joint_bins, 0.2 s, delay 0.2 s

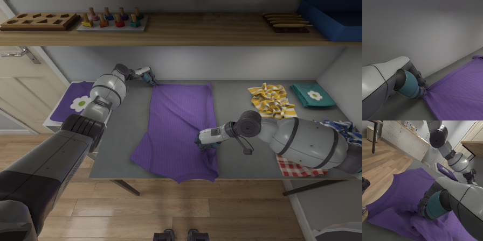R joints 51 60 -65 123 80 -45 -35, 451 -110 845, 1 12 -99, 12 99 12, 0, tips 20 48 154, 30 63 155, 6 64 154. L joints 66 18 -26 40 79 -47 -32, 960 187 827, 7 -49 -87, -92 30 -24, 0, tips 19 -48 154, 31 -61 154, 6 -63 156. Torso joints 523. Base. Head 0 54. Camera 156 0 1487, 58 0 -81, 0 -100 0

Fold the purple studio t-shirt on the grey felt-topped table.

130 134 132 131 137 125 125 0 128 128 128 128 128 128 128 128 128 129 128 128 127 128 128 127 0 128 128 128 128 128 128 128 128 128 128 128 128 128 128 128
